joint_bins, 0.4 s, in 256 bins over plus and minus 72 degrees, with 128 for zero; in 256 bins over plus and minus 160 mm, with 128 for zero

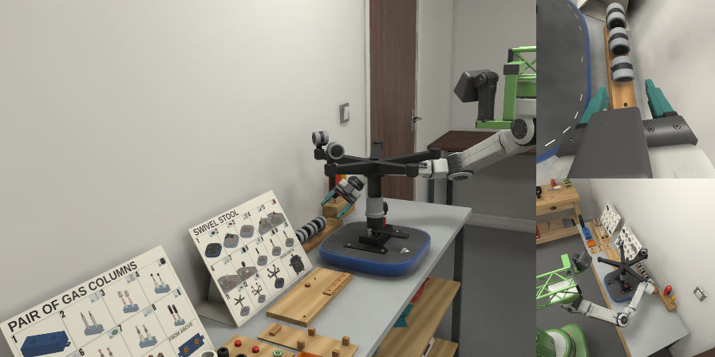R joints 41 58 -79 86 81 -46 -75, 996 121 115, 40 71 -57, 81 1 58, 68. Torso joints 403. Base. Camera 181 1740 729, 55 -80 -25, -83 -55 -6

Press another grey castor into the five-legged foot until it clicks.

126 128 128 128 125 129 132 184 128 128 128 128
